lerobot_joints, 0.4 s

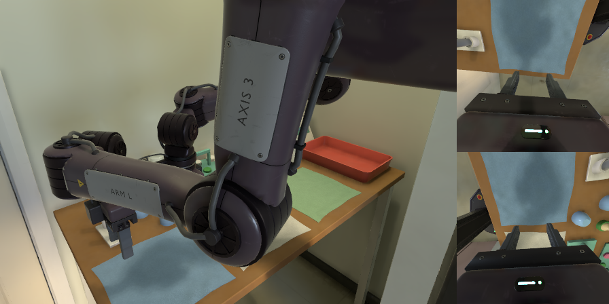R joints 34 -11 -52 51 -66 -68 28, 418 108 137, 0 0 -100, 100 -7 0, 57. L joints 3 3 15 85 -70 -88 -40, 428 264 137, 0 0 -100, -100 7 0, 56. Torso joints 930. Base. Camera -71 437 556, 65 -63 -41, -70 -72 -1
{"right_j1.pos": 34.4, "right_j2.pos": -10.8, "right_j3.pos": -51.7, "right_j4.pos": 50.6, "right_j5.pos": -66.1, "right_j6.pos": -67.7, "right_j7.pos": 27.9, "right_grip.pos": 52, "left_j1.pos": 3.2, "left_j2.pos": 3.1, "left_j3.pos": 15.5, "left_j4.pos": 85.5, "left_j5.pos": -69.7, "left_j6.pos": -87.6, "left_j7.pos": -40.0, "left_grip.pos": 51, "t1.pos": 930.3, "forward.pos": 0.0, "left.pos": 0.0, "turn_left.pos": 0.0}

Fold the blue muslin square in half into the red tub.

{"right_j1.pos": 34.3, "right_j2.pos": -10.8, "right_j3.pos": -51.8, "right_j4.pos": 50.7, "right_j5.pos": -65.9, "right_j6.pos": -67.7, "right_j7.pos": 27.9, "right_grip.pos": 52, "left_j1.pos": 3.1, "left_j2.pos": 3.2, "left_j3.pos": 15.3, "left_j4.pos": 85.6, "left_j5.pos": -69.6, "left_j6.pos": -87.5, "left_j7.pos": -39.9, "left_grip.pos": 51, "t1.pos": 885.5, "forward.pos": 0.0, "left.pos": 0.0, "turn_left.pos": 0.0}
